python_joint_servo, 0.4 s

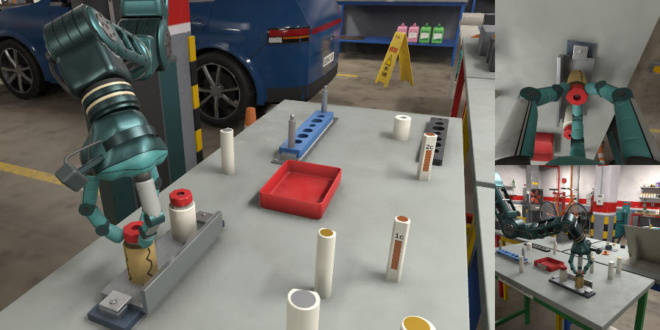R joints 43 22 85 27 -78 137, 457 -286 948, -1 0 -100, -100 -2 1, 28, tips 0 -23 152, 19 11 152, -19 11 152. Torso joints 803. Base. Camera 894 -466 1246, -69 59 -42, 66 75 -2
arm.servo_j([0.750, 0.383, 1.492, 0.471, -1.361, 2.393])
arm.gripper.move(0.028)
arm.move_thumb(0.000, -0.023, 0.152)
arm.move_index(0.019, 0.011, 0.152)
arm.move_middle(-0.019, 0.011, 0.152)
torso.move(0.803)
base.move(0.000, 0.000, 0.000)

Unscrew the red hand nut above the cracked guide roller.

arm.servo_j([0.794, 0.573, 1.168, 0.706, -1.804, 1.551])
arm.gripper.move(0.013)
arm.move_thumb(0.000, -0.012, 0.147)
arm.move_index(0.005, 0.002, 0.144)
arm.move_middle(-0.004, 0.002, 0.144)
